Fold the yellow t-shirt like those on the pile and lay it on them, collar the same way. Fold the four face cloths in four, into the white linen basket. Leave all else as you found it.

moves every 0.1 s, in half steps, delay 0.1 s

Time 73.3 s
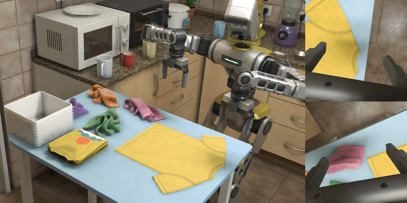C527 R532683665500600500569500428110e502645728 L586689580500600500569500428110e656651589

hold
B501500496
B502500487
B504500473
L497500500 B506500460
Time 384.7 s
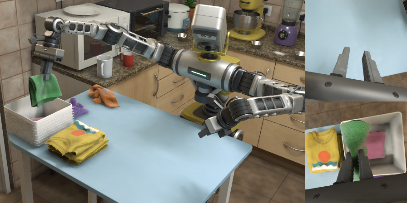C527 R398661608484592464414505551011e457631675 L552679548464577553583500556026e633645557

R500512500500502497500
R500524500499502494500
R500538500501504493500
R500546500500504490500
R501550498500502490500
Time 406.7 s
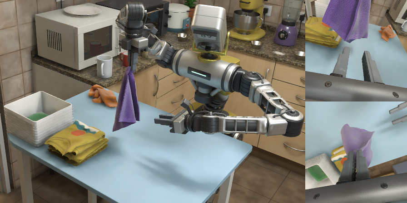C527 R485640596500600500569500428004e476612663 L511682577420525555557500582026e628665553

L461498479500534500500
L457498481500532500496
L460500496500528500500
L464504512500522500500
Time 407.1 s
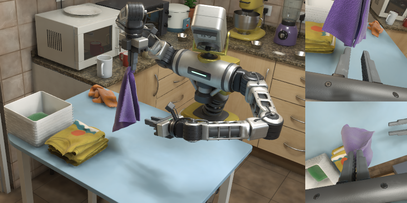C527 R485640596500600500569500428004e476612663 L502681573436525573575500566022e610668551

L475508521500512500500
L483508522500506500500
L492506514
hold
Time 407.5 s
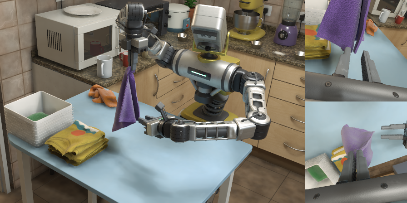C527 R485640597500600500569500428004e476612663 L497683577443524578581500559022e599669552

hold
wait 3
L498500503
L494502508500500500494
L487504513
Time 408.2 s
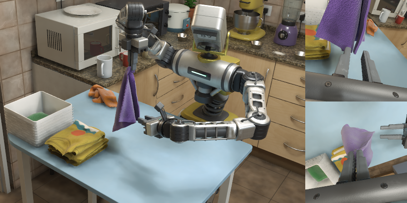C527 R485640597500600500569500428004e476612663 L497683578443525578581500559022e598669552

L485506516
L483506517
L485506519
L487506520
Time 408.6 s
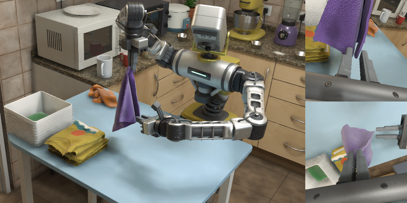C527 R485640597500600500569500428004e476612663 L494684581443525578581500559016e596670553

L488506518
L492504514
L493504509
L496502505
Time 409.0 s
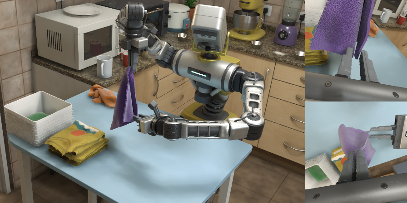C527 R485640597500600500569500428004e476612663 L491685585443525578581500559016e594671553

hold
hold
hold
hold
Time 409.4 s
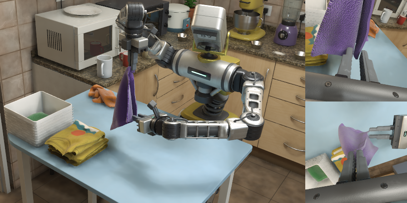C527 R485640597500600500569500428004e476612663 L491685585443525578581500559016e594671553

L500500500500500500492
hold
hold
L500500500500500500504
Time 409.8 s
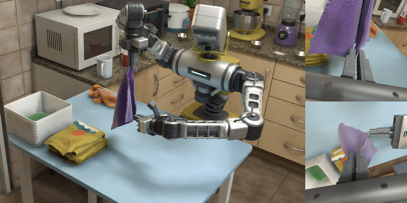C527 R485640597500600500569500428004e476612663 L491685585443525578581500559005e594671553

L500500500500500500495
hold
hold
hold
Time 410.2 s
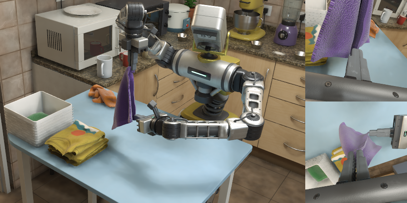C527 R485640597500600500569500428004e476612663 L491685585443525578581500559000e594671553

hold
hold
hold
hold
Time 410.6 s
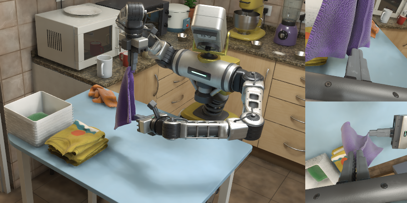C527 R485640597500600500569500428004e476612663 L491685585443525578581500559000e594671553

hold
hold
hold
hold
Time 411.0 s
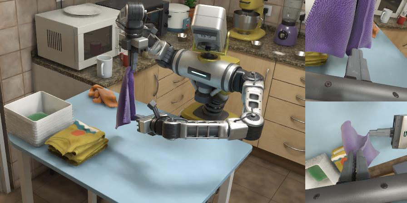C527 R485640597500600500569500428004e476612663 L491685585443525578581500559000e594671553

hold
hold
hold
hold
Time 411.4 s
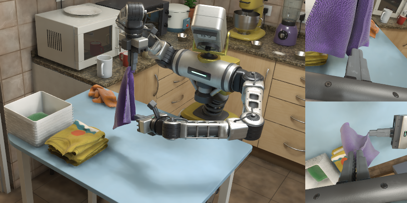C527 R485640597500600500569500428004e476612663 L491685585443525578581500559000e594671553

hold
hold
hold
hold
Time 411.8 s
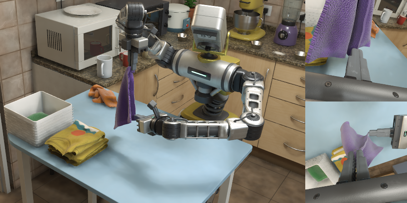C527 R485640597500600500569500428004e476612663 L491685585443525578581500559000e594671553

hold
hold
hold
hold
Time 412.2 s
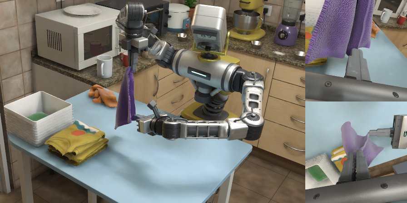C527 R485640597500600500569500428004e476612663 L491685585443525578581500559000e594671553

hold
hold
hold
hold
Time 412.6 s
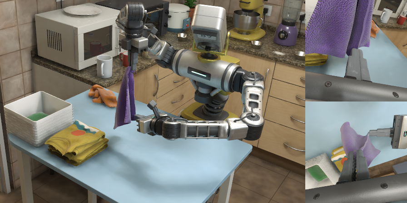C527 R485640597500600500569500428004e476612663 L491685585443525578581500559000e594671553

L500500500500500500510
L500500500500500500507
L502500501500500500504
L503498500
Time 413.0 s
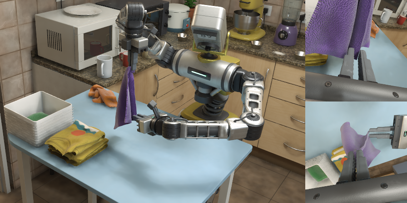C527 R485640597500600500569500428004e476612663 L491685585443525578581500559005e594671553

L504498498500500500508
Le501492498
L503500500500500500504
L503500500
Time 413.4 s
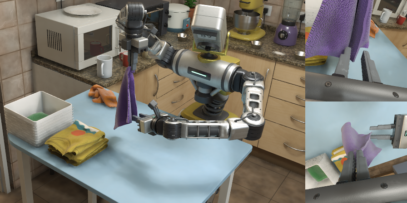C527 R485640596500600500569500428004e476612663 L492685585443525578581500559022e594670553

hold
L501500498
hold
hold
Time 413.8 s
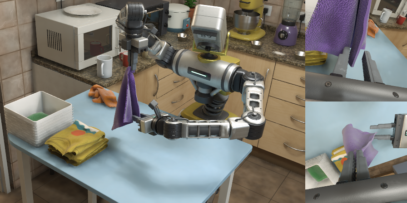C527 R485640597500600500569500428004e476612663 L492685585443525578581500559026e595670553

hold
hold
hold
hold
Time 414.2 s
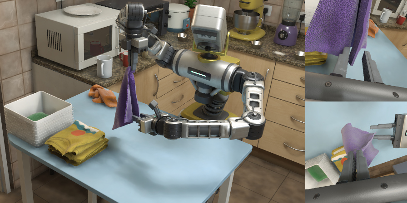C527 R485640597500600500569500428004e476612663 L492685585443525578581500559026e595670553

hold
hold
hold
hold
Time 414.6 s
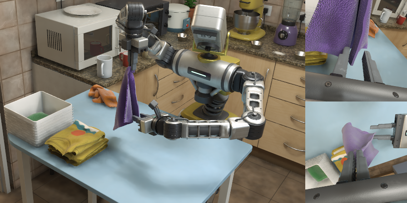C527 R485640597500600500569500428004e476612663 L492685585443525578581500559026e595670553

hold
hold
hold
hold
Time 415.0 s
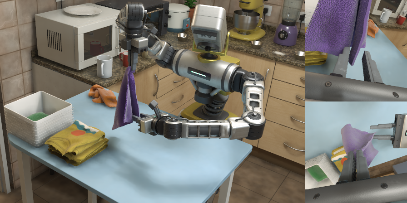C527 R485640597500600500569500428004e476612663 L492685585443525578581500559026e595670553

hold
hold
hold
hold
hold
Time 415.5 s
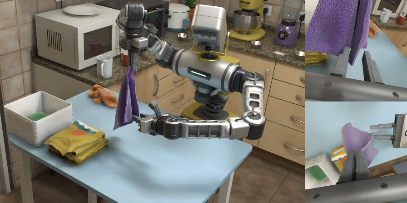C527 R485640597500600500569500428004e476612663 L492685585443525578581500559026e595670553

hold
hold
hold
hold
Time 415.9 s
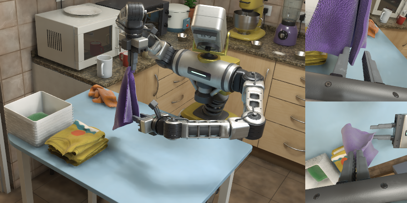C527 R485640597500600500569500428004e476612663 L492685585443525578581500559026e595670553

L500500500500500500495
L498500499
L496500499500500500490
L496500499
L496500499500500500495
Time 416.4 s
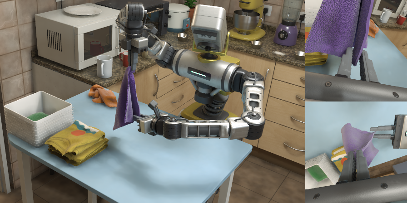C527 R485640597500600500569500428004e476612663 L491685585443525578581500559016e594670553

L494500498
L494500498500500500496
L494502498
L496502499500500500504
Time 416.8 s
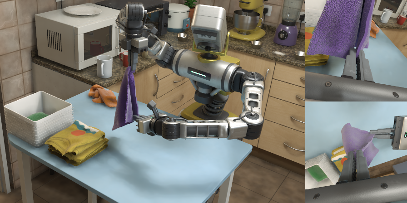C527 R485640597500600500569500428004e476612663 L490685584443525578581500559004e593670553

L498500499
hold
hold
L500500500500500500495
